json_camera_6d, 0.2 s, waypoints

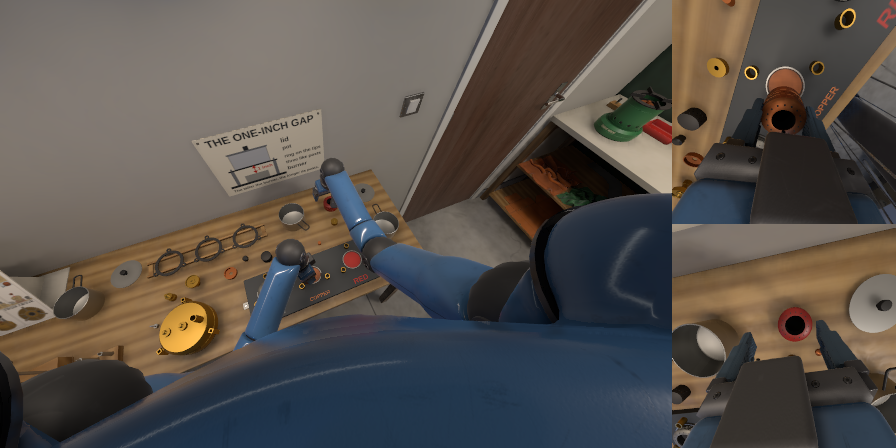R -39 -126 939, -12 22 97, 92 -33 19, 88. L -104 174 793, 7 44 90, 61 69 -39, 57. Base. Camera 859, 0 -49 -87
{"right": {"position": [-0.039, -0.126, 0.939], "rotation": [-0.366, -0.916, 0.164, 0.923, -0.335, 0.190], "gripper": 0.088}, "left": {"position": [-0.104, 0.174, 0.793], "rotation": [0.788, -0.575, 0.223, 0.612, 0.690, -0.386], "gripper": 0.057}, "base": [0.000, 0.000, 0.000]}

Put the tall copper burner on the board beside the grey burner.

{"right": {"position": [-0.034, -0.122, 0.953], "rotation": [-0.357, -0.919, 0.164, 0.926, -0.326, 0.189], "gripper": 0.088}, "left": {"position": [-0.089, 0.168, 0.807], "rotation": [0.788, -0.575, 0.222, 0.612, 0.690, -0.385], "gripper": 0.047}, "base": [0.000, 0.000, 0.000]}
